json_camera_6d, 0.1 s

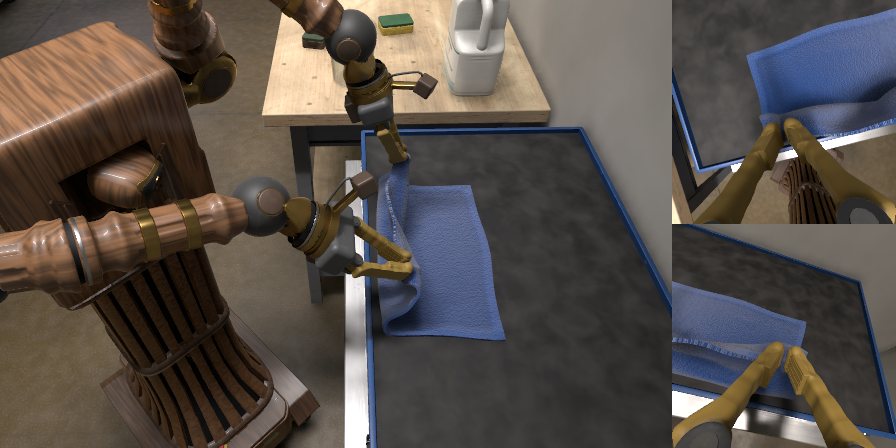R 86 54 677, 84 36 41, 2 73 -68, 3. L 100 -119 823, 38 65 66, -5 72 -69, 3. Camera 1613, -3 -68 -74
{"right": {"position": [0.086, 0.054, 0.677], "rotation": [0.548, -0.577, -0.605, 0.020, 0.733, -0.680], "gripper": 0.003}, "left": {"position": [0.100, -0.119, 0.823], "rotation": [0.922, -0.230, -0.311, -0.051, 0.724, -0.687], "gripper": 0.003}}

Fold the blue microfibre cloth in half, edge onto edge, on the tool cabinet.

{"right": {"position": [0.123, 0.078, 0.702], "rotation": [0.497, -0.597, -0.630, 0.020, 0.734, -0.679], "gripper": 0.001}, "left": {"position": [0.141, -0.095, 0.850], "rotation": [0.893, -0.271, -0.359, -0.052, 0.730, -0.682], "gripper": 0.002}}
